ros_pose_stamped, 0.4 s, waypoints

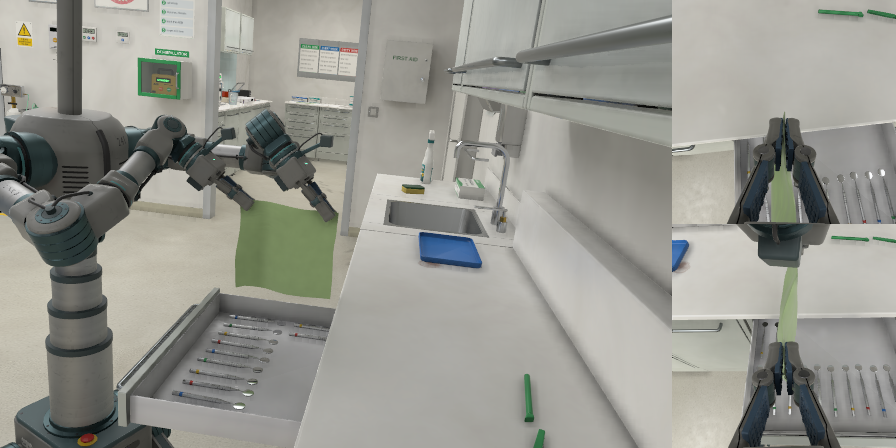R 476 93 322, 72 38 -58, 46 -89 -1, 2. L 645 157 323, 66 20 -72, 29 -96 0, 2. Base. Camera 1228 -785 609, -49 83 -27, 84 53 9
right_pose: {position: {x: 0.4765, y: 0.0926, z: 0.3220}, orientation: {x: -0.864, y: -0.206, z: -0.445, w: 0.111}}
right_gripper: {position: 0.0020}
left_pose: {position: {x: 0.6452, y: 0.1565, z: 0.3229}, orientation: {x: -0.918, y: -0.135, z: -0.368, w: 0.056}}
left_gripper: {position: 0.0023}
base: {forward: 0.0000, left: 0.0000, turn_left: 0.000}

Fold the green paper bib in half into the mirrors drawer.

right_pose: {position: {x: 0.4772, y: 0.0979, z: 0.3213}, orientation: {x: -0.865, y: -0.207, z: -0.445, w: 0.109}}
right_gripper: {position: 0.0027}
left_pose: {position: {x: 0.6461, y: 0.1618, z: 0.3215}, orientation: {x: -0.919, y: -0.136, z: -0.367, w: 0.054}}
left_gripper: {position: 0.0046}
base: {forward: 0.0005, left: 0.0012, turn_left: 0.000}
